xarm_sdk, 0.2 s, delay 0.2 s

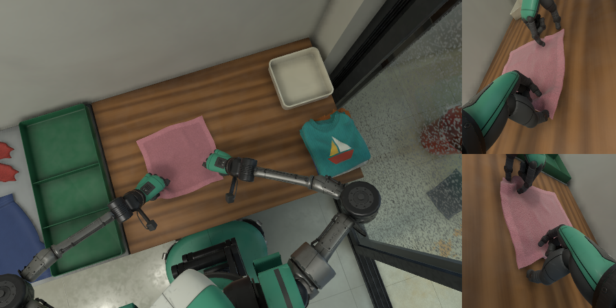R 446 -150 18, 0 1 -100, 65 76 1, 37, tips 15 11 124, 15 82 125, 6 43 74, -10 41 66, -21 39 60. L 439 63 17, -1 -2 -100, -54 84 -1, 19, tips 15 -23 124, 16 -70 125, 6 -44 70, -10 -41 62, -22 -40 56. Base. Camera 301 -155 1164, 16 -5 -99, -32 -95 0
right.set_servo_cartesian([446.2, -149.5, 17.8, 179.4, -0.2, 139.5])
right.set_gripper_position(326)
right.move_thumb(15.2, 11.0, 124.4)
right.move_index(15.1, 82.3, 125.3)
right.move_middle(6.1, 43.2, 73.9)
right.move_ring(-9.8, 40.7, 66.0)
right.move_little(-21.3, 39.0, 59.8)
left.set_servo_cartesian([438.6, 63.1, 17.3, -179.5, -1.0, -147.3])
left.set_gripper_position(171)
left.move_thumb(15.2, -22.7, 124.3)
left.move_index(15.7, -70.4, 125.1)
left.move_middle(6.4, -43.7, 69.8)
left.move_ring(-10.1, -40.9, 62.0)
left.move_little(-21.6, -40.1, 55.9)
base.move(0.0, 0.0, 0.0)

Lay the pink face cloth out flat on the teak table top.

right.set_servo_cartesian([444.5, -151.8, 32.4, 179.4, -0.3, 138.7])
right.set_gripper_position(510)
right.move_thumb(15.2, -3.1, 124.4)
right.move_index(15.1, 96.5, 125.3)
right.move_middle(6.1, 43.2, 73.4)
right.move_ring(-9.8, 40.7, 65.5)
right.move_little(-21.0, 39.1, 59.3)
left.set_servo_cartesian([435.7, 66.1, 32.7, -179.5, -1.0, -145.9])
left.set_gripper_position(463)
left.move_thumb(15.2, 1.3, 124.9)
left.move_index(15.3, -94.5, 125.8)
left.move_middle(6.4, -43.6, 72.5)
left.move_ring(-10.1, -40.9, 64.6)
left.move_little(-21.4, -39.7, 58.5)
base.move(0.0, 0.2, 0.0)
